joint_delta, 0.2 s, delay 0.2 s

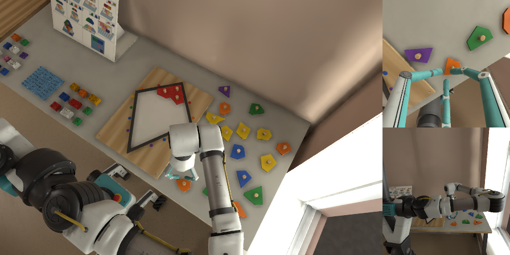R joints 121 85 -109 131 -86 95 16, 335 -319 64, -12 -3 -99, -86 -49 11, 21, tips 0 -17 199, 14 8 199, -15 9 200. Torso joints 202. Base. Camera 207 -473 941, 31 25 -92, 60 -80 -1

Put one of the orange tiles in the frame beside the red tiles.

R479544492489492499373499t500500500i500500500m500499500 B500500500
